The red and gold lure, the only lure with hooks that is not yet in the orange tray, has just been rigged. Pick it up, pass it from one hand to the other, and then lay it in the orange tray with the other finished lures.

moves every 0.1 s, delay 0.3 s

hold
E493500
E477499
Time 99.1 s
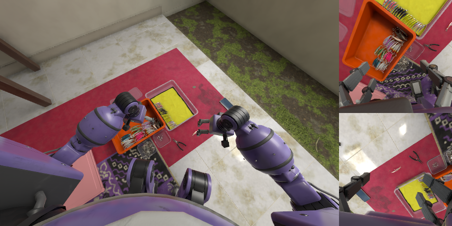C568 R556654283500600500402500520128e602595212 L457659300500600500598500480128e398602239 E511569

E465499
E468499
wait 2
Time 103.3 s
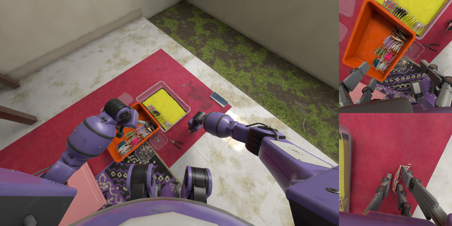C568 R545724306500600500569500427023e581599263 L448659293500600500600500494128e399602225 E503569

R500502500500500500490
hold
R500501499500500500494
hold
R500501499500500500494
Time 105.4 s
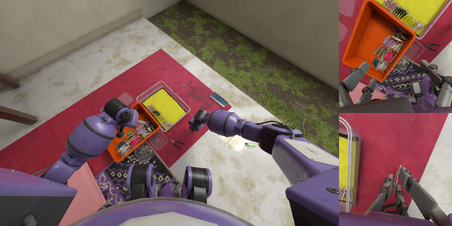C568 R545714305500600500569500427013e590593265 L448659293500600500600500494128e399602225 E503569

Re494485524
Re492485523
Re489485523
Re487486522
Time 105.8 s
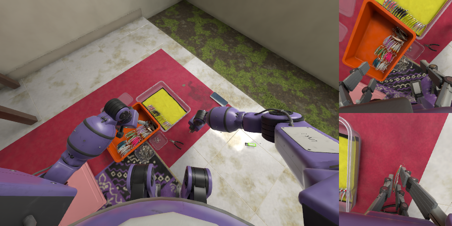C568 R545714305500600500569500427013e589587275 L448659293500600500600500494128e399602225 E503569

Re486487521
Re485487521
Re483488520
Re481488519
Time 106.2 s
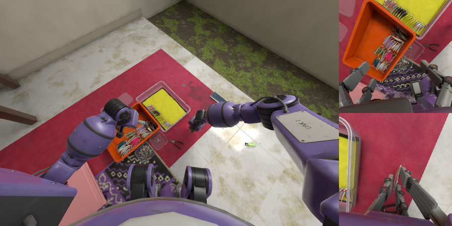C568 R545714305500600500569500427013e585581285 L448659294500600500600500494128e399602225 E503569

R500499500e481488518 L500500500500499499460
R500492501500497505500e494484514 L501499502499490495460
R498483500501493511500e513480508 L503498503498479489460
R496473498502491516500 L508498503496470484500
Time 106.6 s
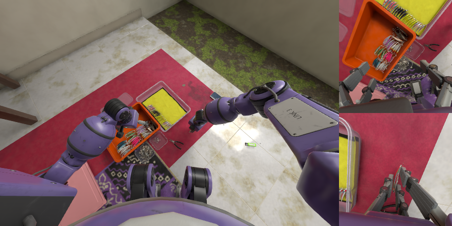C568 R545714305500600500569500427013e578575293 L448659293500600500600500494128e399602225 E503569

R492467496502489519500 L513499502493465482460
R488464497503488521500 L515499501490464482460
R485464495504488521500 L515500500488465482460
R482465494506489520500 L515500500485466482460
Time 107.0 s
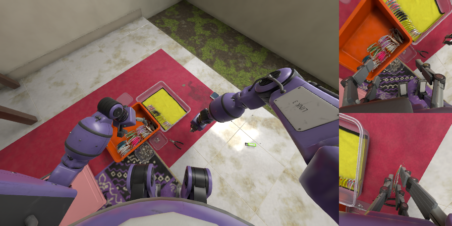C568 R544707305486599501574512434013e582567297 L450658294516599498596485523101e404605220 E503569

R481467493507490520500 L515499500482467482460
R479468493507490521500 L515499500480468482460
R477469493508490521500 L516499500478469482468e518505500
R475470493509490520500 L516499500475471482500e512503502
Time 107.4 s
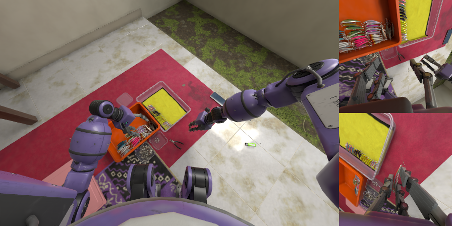C568 R538691303457590503577538448013e596558293 L456658295544590496563472572076e418611214 E503569

R474472492510491520500 L514498500473473482500e505501503
R473473492510492520500 L515498499471476482500e506502505
R472474491510493520500e504513488 L514499499469478483500e501501505
R471476491511494520500e501516489 L515499500468480483500e503501506
